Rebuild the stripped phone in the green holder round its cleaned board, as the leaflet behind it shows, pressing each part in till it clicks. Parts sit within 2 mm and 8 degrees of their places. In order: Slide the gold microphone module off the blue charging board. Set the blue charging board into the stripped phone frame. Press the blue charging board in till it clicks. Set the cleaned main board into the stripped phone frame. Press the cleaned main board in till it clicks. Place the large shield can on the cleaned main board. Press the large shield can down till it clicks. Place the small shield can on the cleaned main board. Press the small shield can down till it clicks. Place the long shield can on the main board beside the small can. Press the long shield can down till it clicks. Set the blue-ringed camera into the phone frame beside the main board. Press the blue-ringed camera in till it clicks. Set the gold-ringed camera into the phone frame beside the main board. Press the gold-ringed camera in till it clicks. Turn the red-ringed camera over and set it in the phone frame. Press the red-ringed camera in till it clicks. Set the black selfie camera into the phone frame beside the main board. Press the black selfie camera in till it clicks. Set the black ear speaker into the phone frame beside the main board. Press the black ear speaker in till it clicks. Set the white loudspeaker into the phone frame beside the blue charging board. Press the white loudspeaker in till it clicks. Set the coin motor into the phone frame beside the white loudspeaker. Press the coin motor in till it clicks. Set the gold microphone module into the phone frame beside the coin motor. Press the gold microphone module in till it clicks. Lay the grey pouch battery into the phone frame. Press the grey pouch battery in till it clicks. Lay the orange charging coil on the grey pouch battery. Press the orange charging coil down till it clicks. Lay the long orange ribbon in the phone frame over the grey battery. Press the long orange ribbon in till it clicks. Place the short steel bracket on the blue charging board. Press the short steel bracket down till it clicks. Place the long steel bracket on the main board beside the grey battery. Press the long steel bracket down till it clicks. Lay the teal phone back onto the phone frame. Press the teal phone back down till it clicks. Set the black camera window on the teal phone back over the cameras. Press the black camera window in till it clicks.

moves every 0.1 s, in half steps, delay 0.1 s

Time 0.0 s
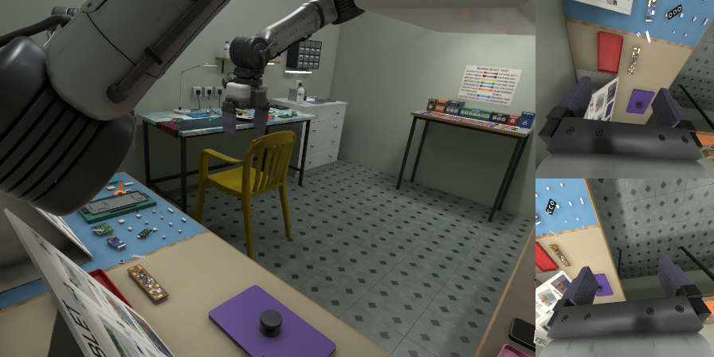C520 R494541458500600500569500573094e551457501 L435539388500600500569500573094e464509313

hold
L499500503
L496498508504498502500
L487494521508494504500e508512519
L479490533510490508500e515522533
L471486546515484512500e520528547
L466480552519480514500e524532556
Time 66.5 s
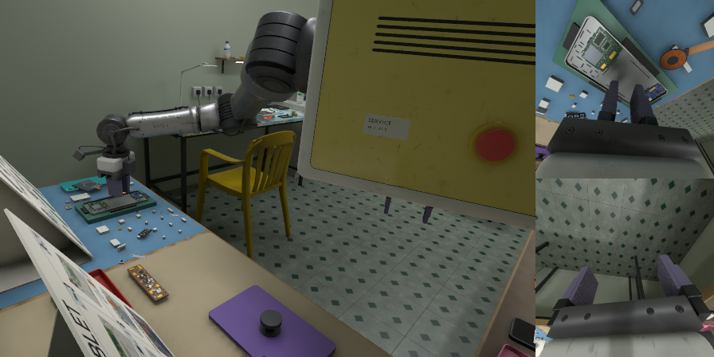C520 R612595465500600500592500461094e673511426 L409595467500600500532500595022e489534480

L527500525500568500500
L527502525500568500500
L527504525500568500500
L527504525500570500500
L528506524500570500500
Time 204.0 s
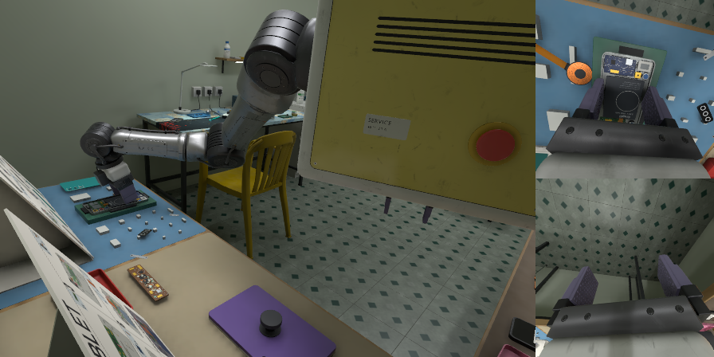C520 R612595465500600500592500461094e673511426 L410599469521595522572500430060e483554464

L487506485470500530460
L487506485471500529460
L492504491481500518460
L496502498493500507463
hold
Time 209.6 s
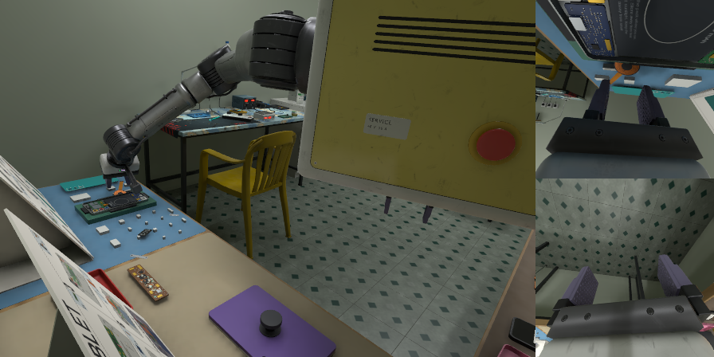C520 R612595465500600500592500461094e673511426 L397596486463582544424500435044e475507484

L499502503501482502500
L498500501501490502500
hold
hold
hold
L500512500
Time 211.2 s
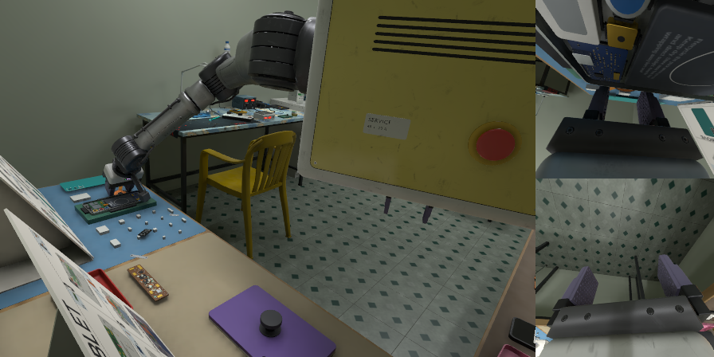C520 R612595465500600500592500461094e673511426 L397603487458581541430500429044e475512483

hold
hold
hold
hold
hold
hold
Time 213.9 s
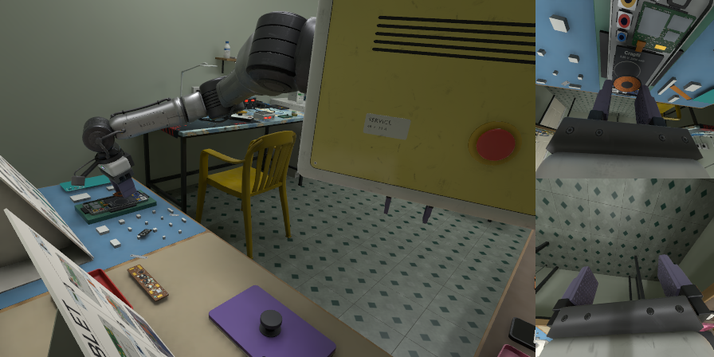C520 R612595465500600500592500461094e673511426 L411595468522595523427500569037e475525479

hold
hold
L500508500
L500516500
L500518500
L499514498
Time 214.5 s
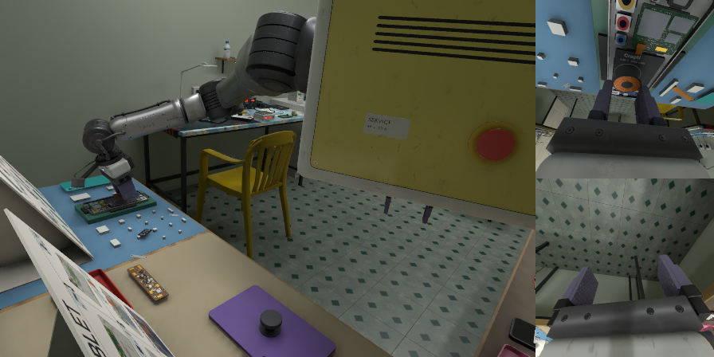C520 R612595465500600500592500461094e673511426 L411597468522595523428500569037e475526479

L499510498
L500506500
L501504502
L501504502500500500503
L500502500
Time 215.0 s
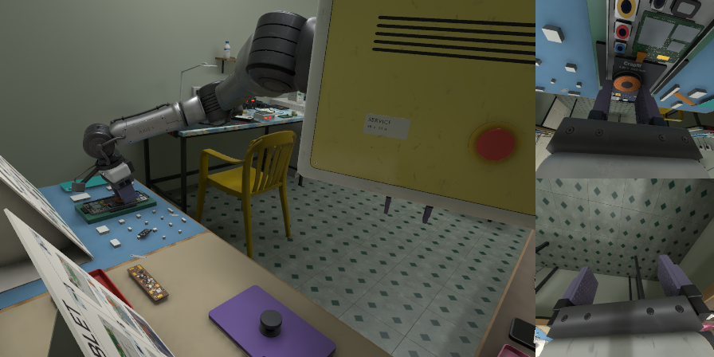C520 R612595465500600500592500461094e673511426 L411599468522595523428500569037e475527478

hold
L500496500
L500496500
hold
L500498500
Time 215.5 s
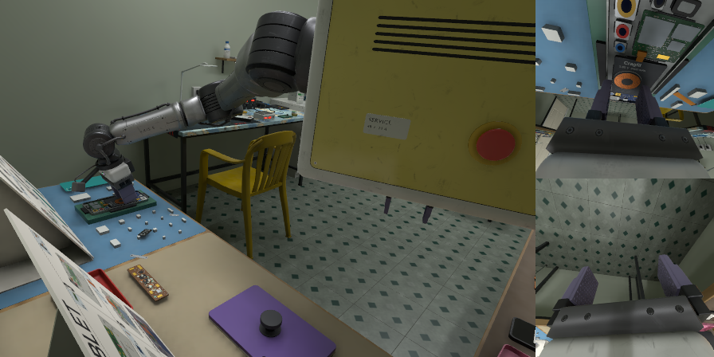C520 R612595465500600500592500461094e673511426 L411599468522595523428500569040e475527478

hold
hold
L494504495487500513460e519504506
L488506489474500525500
L488506486468500531500
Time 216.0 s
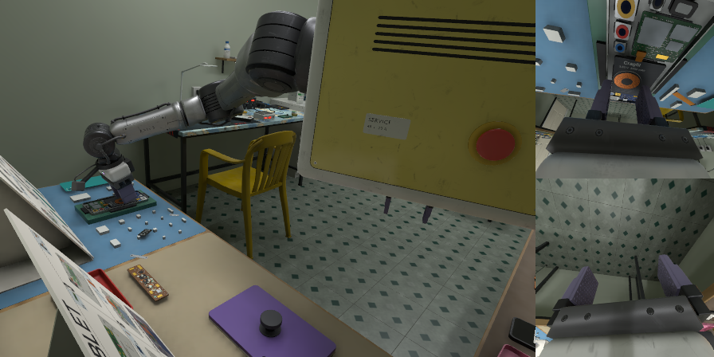C520 R612595465500600500592500461094e673511426 L410599467516597517428500569040e479528479

L488506486470500530500
L492504491481500518500
L495502496
L497504499
L500506500
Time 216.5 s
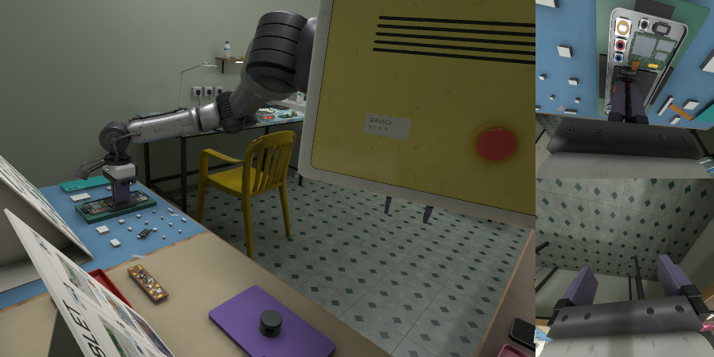C520 R612595465500600500592500461094e673511426 L408600465500600500428500569000e485532480

L502510499
L500512500
L500516500
L502518499
L502518499
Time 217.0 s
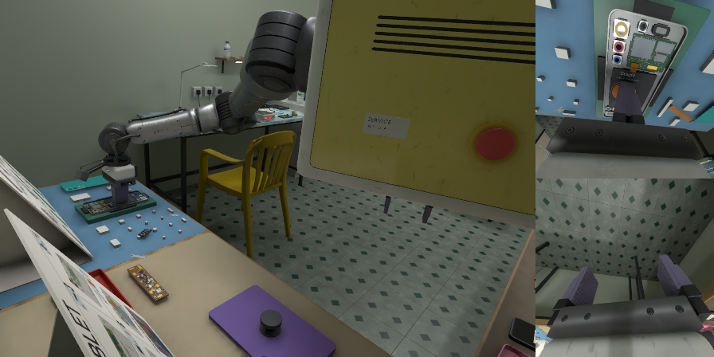C520 R612595465500600500592500461094e673511426 L408601465500600500428500569000e485533479

hold
hold
L500508500
L501496502500498500524
L497486509505490497500
L490478521512478492500
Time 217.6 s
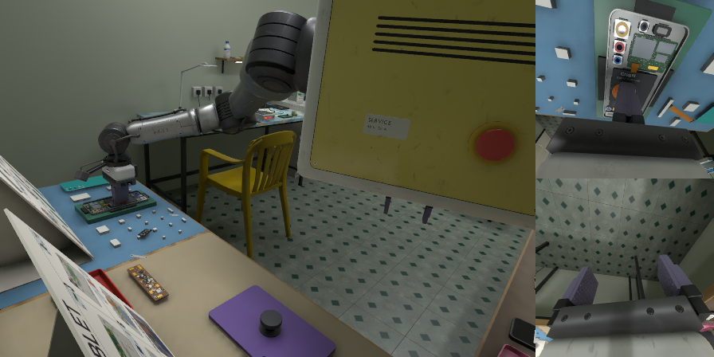C520 R612595465500600500592500461094e673511426 L408601465501600500427501568000e485532480

L480474538520462487500
L478476549529450483500
L475482553534444482500
L474486554536442485500
L475490556537442490500
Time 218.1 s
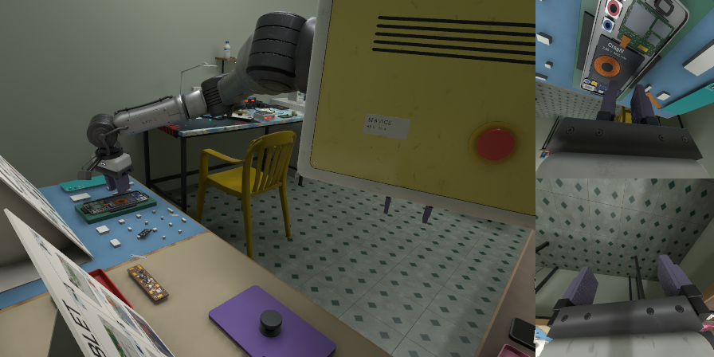C520 R612595465500600500592500461094e673511426 L403595476509596525406500534024e472520480

L477496555537444494500
L475502553538444499500
L474506551537444501500
L479508543531452503500
L485508535523462506500
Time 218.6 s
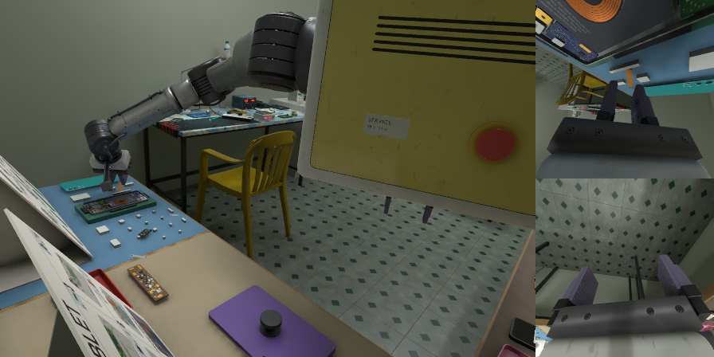C520 R612595465500600500592500461094e673511426 L396595490491582556401500483024e468513479

L490506524515476504500
L495506513509486503500
L496504505
L498502501501498502500
hold
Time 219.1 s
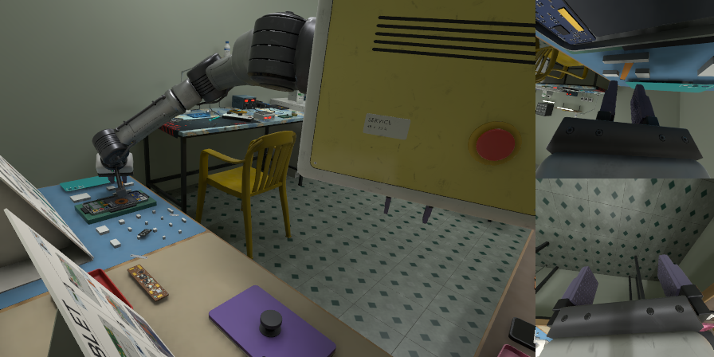C520 R612595465500600500592500461094e673511426 L394597494479576562405500467024e468513480

hold
L501510502500500500490
L501520502
L502526499
L501522497e501524494
L500518500e507528496
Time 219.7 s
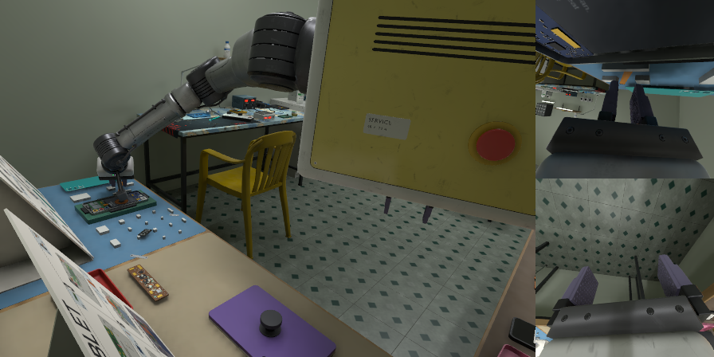C520 R612595465500600500592500461094e673511426 L394601495478575562406500467014e468516479

L501514502e511526498
L501510502e511524498
L500506500e509518499
Le504510499
hold
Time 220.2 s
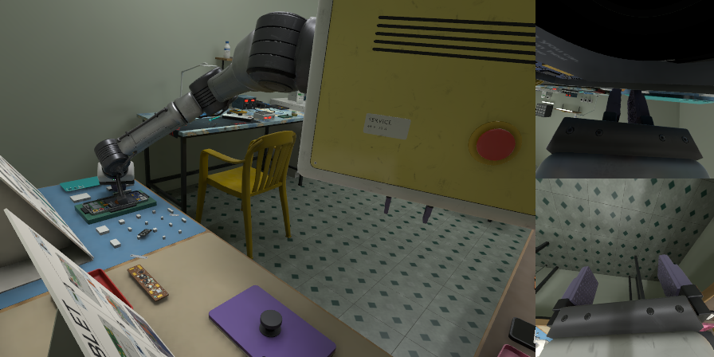C520 R612595465500600500592500461094e673511426 L394603495478575562406500467014e470522478

hold
L500502500500500500495
hold
hold
hold
hold
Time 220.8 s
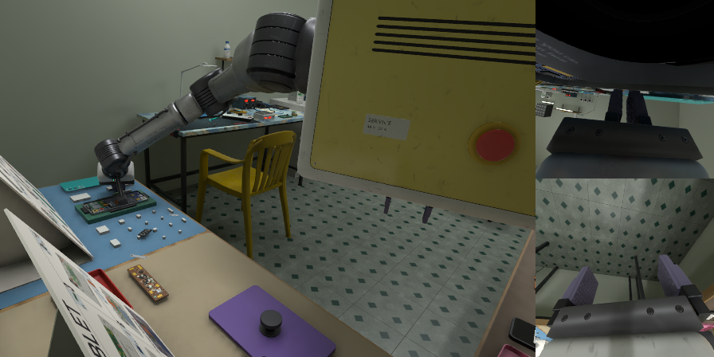C520 R612595465500600500592500461094e673511426 L394603495478575562406500467010e470522478

hold
L500502500500500500497
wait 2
L503496501e508506502
L504490502e515508504
L503478501500502500500e519506506
L501466494500506500500e512498507
L503460476500526500500
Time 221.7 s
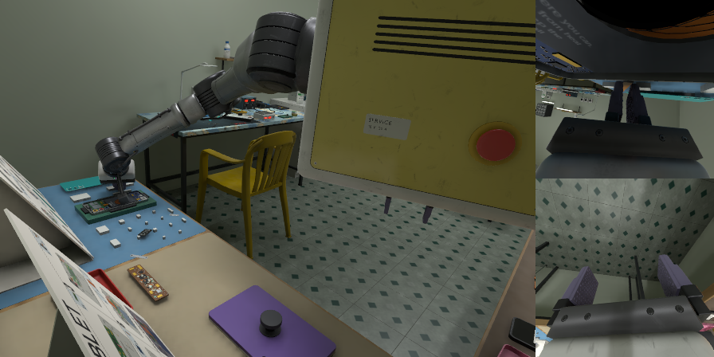C520 R612595465500600500592500461094e673511426 L395600495479576562405500468010e473522479

L507462457500548500500
L507472442500560500500
L508482441500562500500
L508488441500564500500
L508494441502564499500e451520460
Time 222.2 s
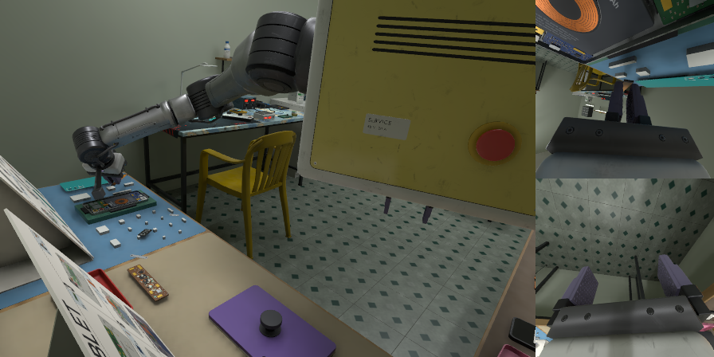C520 R612595465500600500592500461094e673511426 L397593483508576565401500512010e465527473

L508500441502564499500e452520458
L508504444500562500500
L508506451500552500500
L507506461499540498500
L505504475499528498500
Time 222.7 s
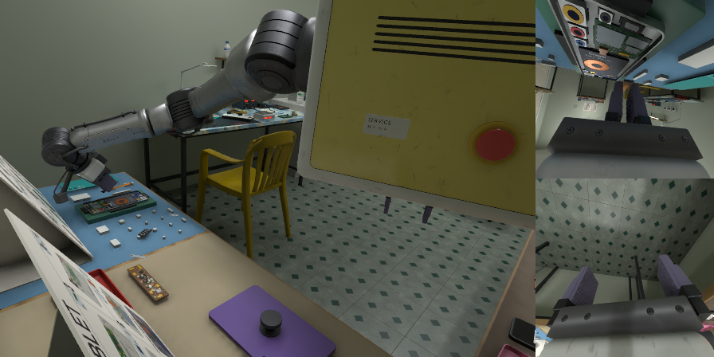C520 R612595465500600500592500461094e673511426 L399593469540575552420500561010e456534463

L502504484500518500500
hold
L501500497500502500500
hold
hold
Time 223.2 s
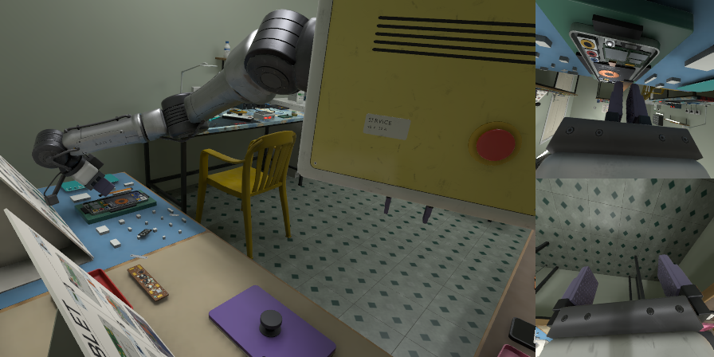C520 R612595465500600500592500461094e673511426 L400593466545575547428500569010e455535461

L500510500
L501518502
L503520501
L502516499
L500510500
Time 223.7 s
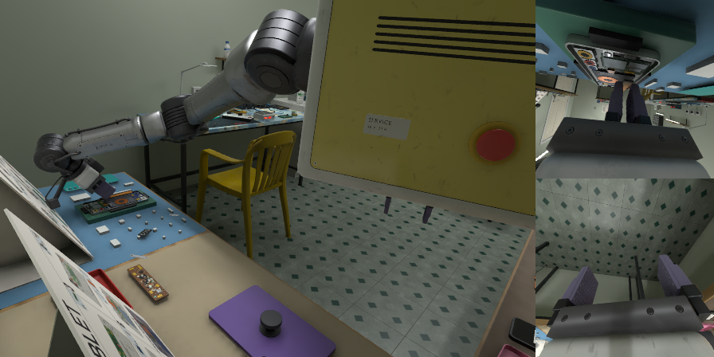C520 R612595465500600500592500461094e673511426 L400597466546575547428500569010e455537460

L500508500
hold
L500504500500500500503
hold
hold
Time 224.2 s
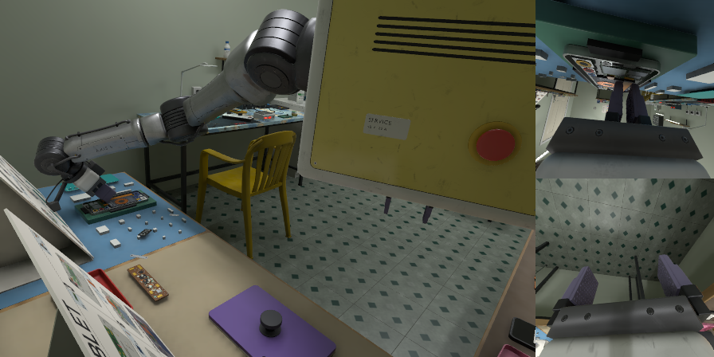C520 R612595465500600500592500461094e673511426 L400598466546575547428500569010e455537460

L500496500
L500494500
L501494502
hold
L500500500
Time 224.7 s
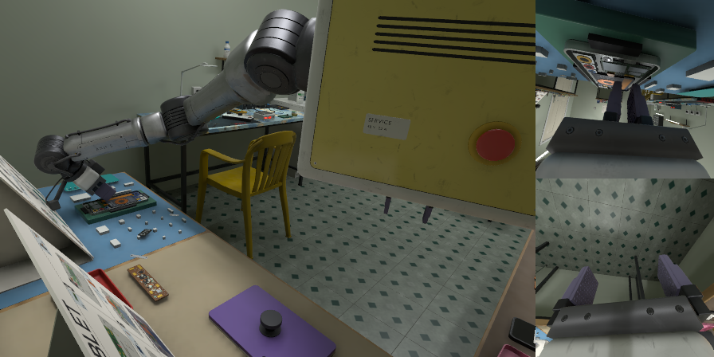C520 R612595465500600500592500461094e673511426 L400597466545576547428500569013e455537460

hold
hold
hold
L504504507481500518487
L508508512461500536500
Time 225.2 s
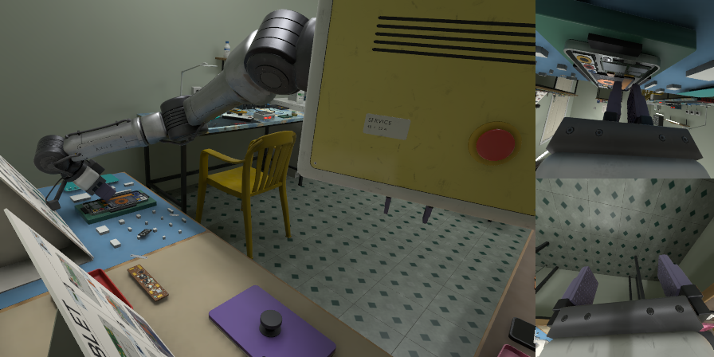C520 R612595465500600500592500461094e673511426 L400598466542580544428500569013e457537462

L512510518453500544500
L511510517452500547500
L509510513452500547500
L509508513457500544500
L507508510473500528500
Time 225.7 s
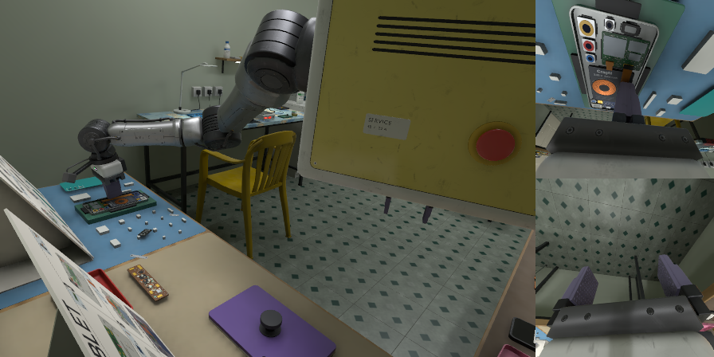C520 R612595465500600500592500461094e673511426 L403600470504600505428500569000e482545471

L502510503
L496510498498500501500
L497512499
L500516500
L502518499
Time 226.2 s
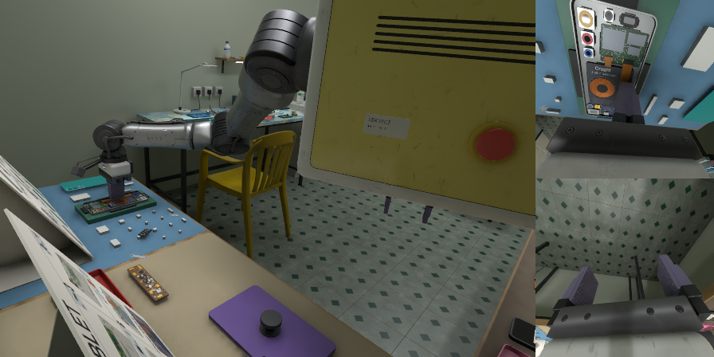C520 R612595465500600500592500461094e673511426 L403601471500600500428500569000e484546471

hold
L500518500
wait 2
L499506498
L502496499500502500500
L511486495499508503500
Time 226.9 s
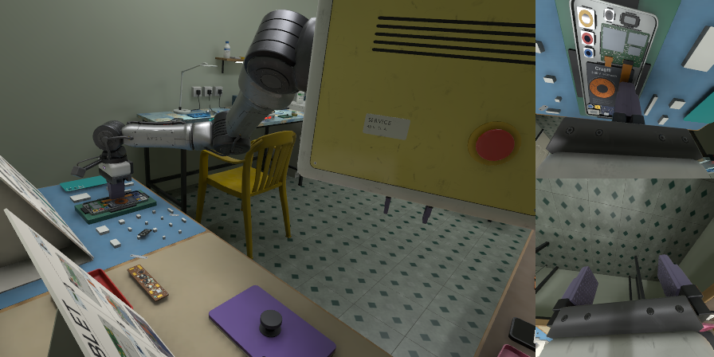C520 R612595465500600500592500461094e673511426 L403601470500600500428500569000e484547471

L528478491496518505500
L554478483493532507500
L575482476491546511500
L588488469492554513500
L591494470493556514500
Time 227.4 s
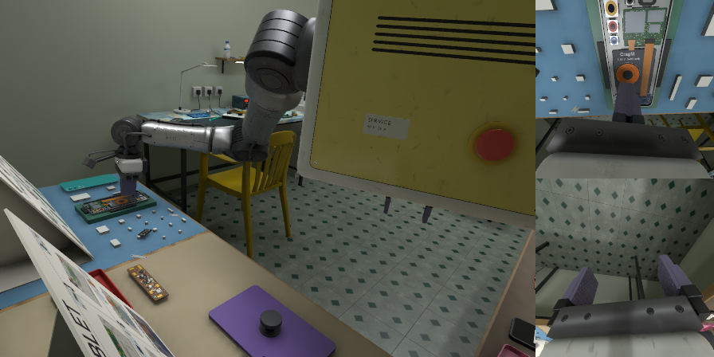C520 R612595465500600500592500461094e673511426 L417596466491599496453500588000e503553470

L588502469494556516500
L585512472494554516500
L571518473495546513500
L554520480497534509500
L528520491499518506500
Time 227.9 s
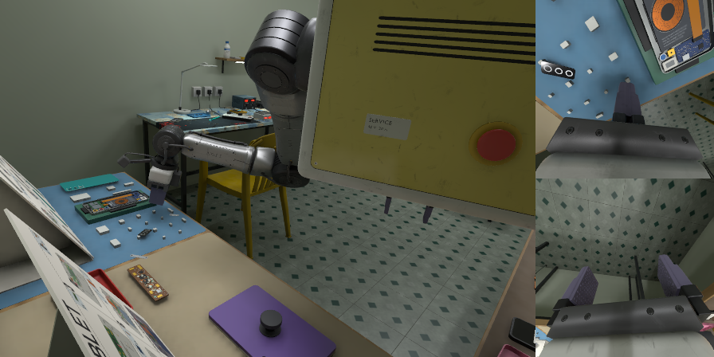C520 R612595465500600500592500461094e673511426 L437599459477597498495500600000e529563458

L511518498501508502500
L500512500
hold
hold
hold
L500506500
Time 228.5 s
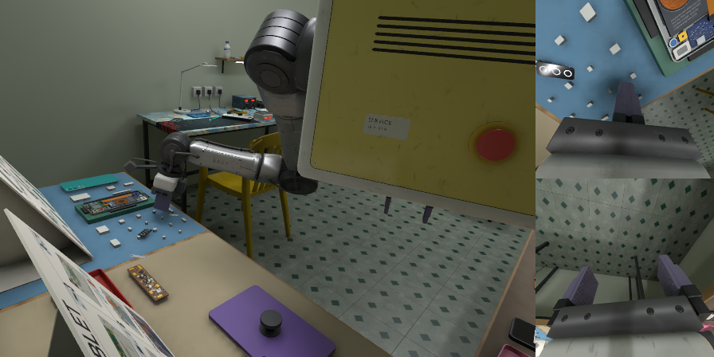C520 R612595465500600500592500461094e673511426 L439601458476597500498500600000e531564456

L500512500
L502516499
L502514499
L500512500
L500510500
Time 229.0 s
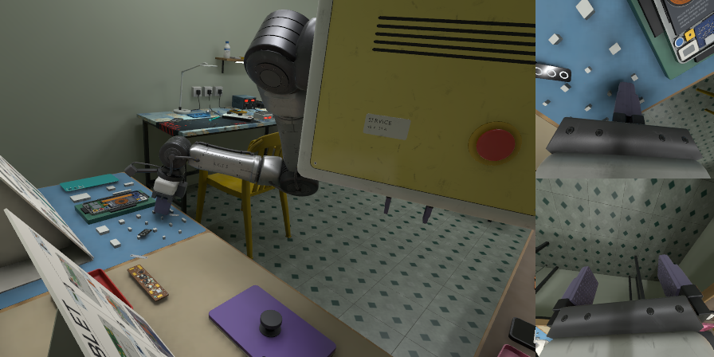C520 R612595465500600500592500461094e673511426 L439604458476597500498500600000e531565455

L500508500
L501506502
L504502502
L508502502
L510502500
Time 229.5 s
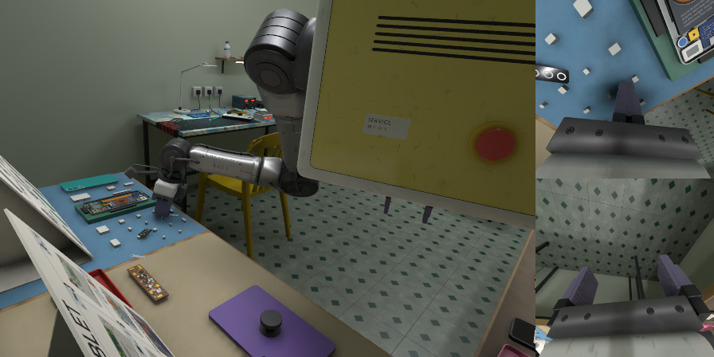C520 R612595465500600500592500461094e673511426 L439605458476597500498500600000e532565454

L513502501
L512502499
L510502500
L510502500
L510502500
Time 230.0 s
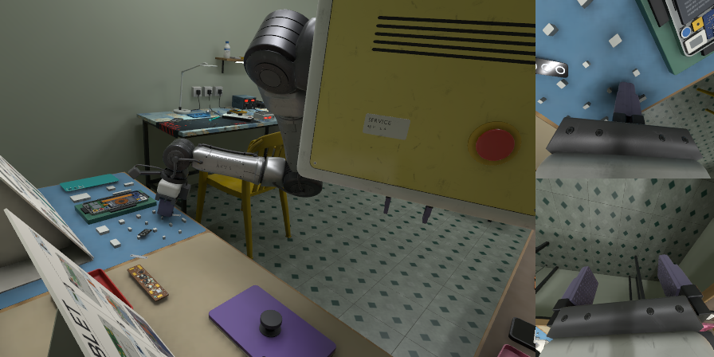C520 R612595465500600500592500461094e673511426 L441605458476597500498500600000e534565454

hold
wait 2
L500500500
L498496501500500500523
L504482502499500496500
L514470503499500488500
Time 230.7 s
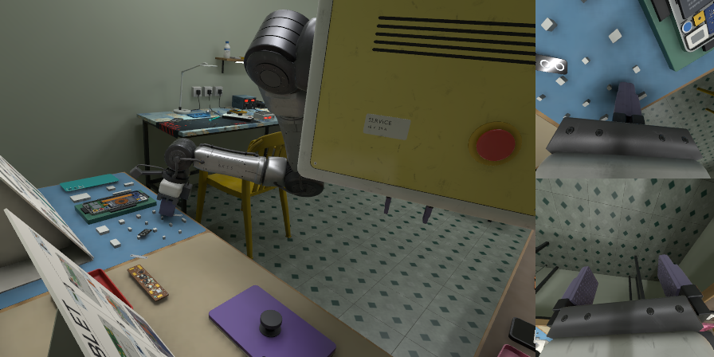C520 R612595465500600500592500461094e673511426 L442604459477597500498500600000e534564455

L532476507500500476500
L547488512502500467500
L542498508500500471500
L528502505499500481500
L511502502499500491500
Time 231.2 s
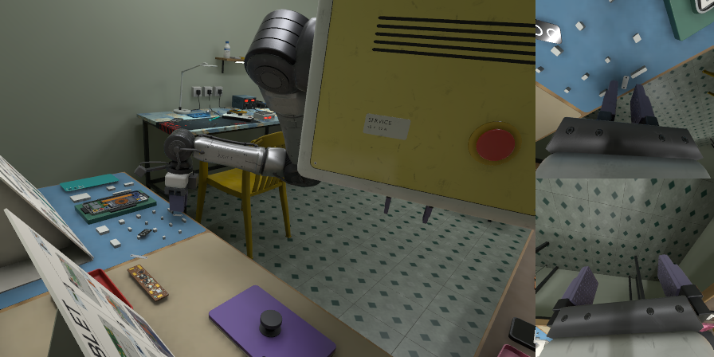C520 R612595465500600500592500461094e673511426 L451601460498600500498500600023e533560460

hold
hold
L500510500502500499490
L500520500
L502522499
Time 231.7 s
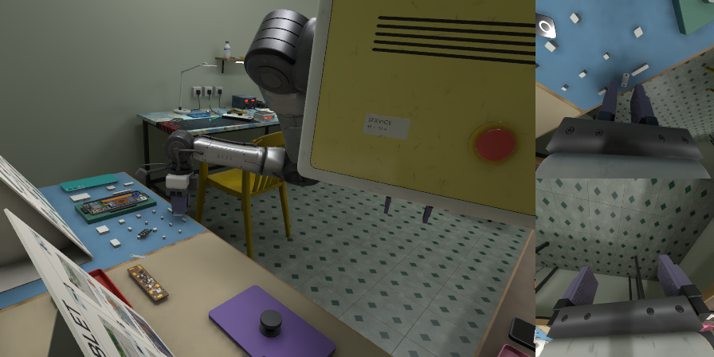C520 R612595465500600500592500461094e673511426 L451603461500600500498500600023e533560460

L502518499
L500514500
L500512500
L500508500
L500506500498500501497
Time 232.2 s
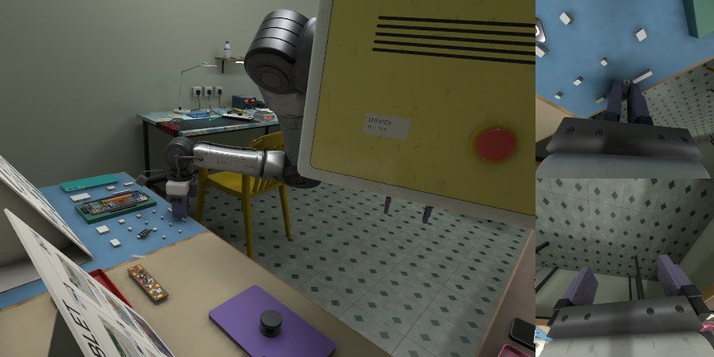C520 R612595465500600500592500461094e673511426 L452606461500600500498500600013e533561459

hold
L501502502500500500500
hold
L500502500500502500500
L500502500500514500500
L502502499500528500500
L501502497500536500500e500514486
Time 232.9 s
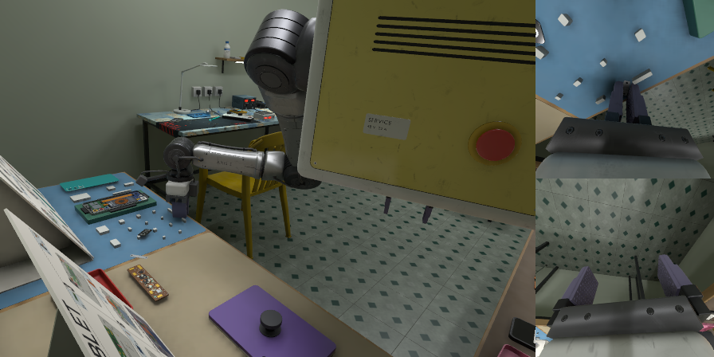C520 R612595465500600500592500461094e673511426 L451606461500600500505500600010e533562457

L501502497500534500500
L501502502500520500500
L504502507500508500500
L503502512
L505502518
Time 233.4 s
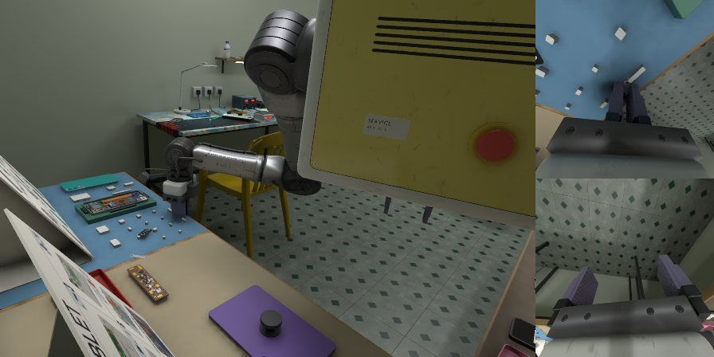C520 R612595465500600500592500461094e673511426 L452606461500600500524500597010e533564455

L506502520
L506502523
L506504520
L503502512500498500500
L503502508500486500500
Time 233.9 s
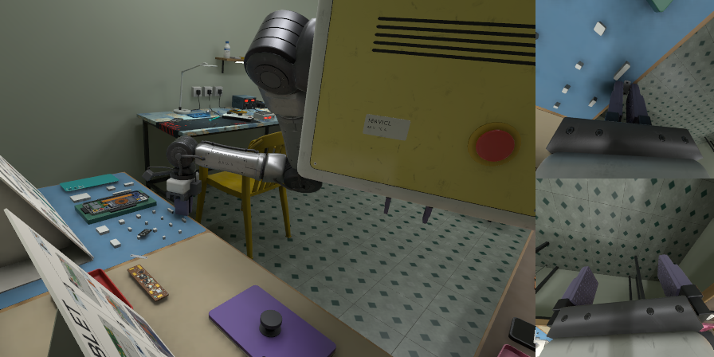C520 R612595465500600500592500461094e673511426 L453606465500600500524500597010e534563457

L502502506500472500500
L502502506500458500500
L499502506500450500500
L498502504500446500500
L497502502500444500500
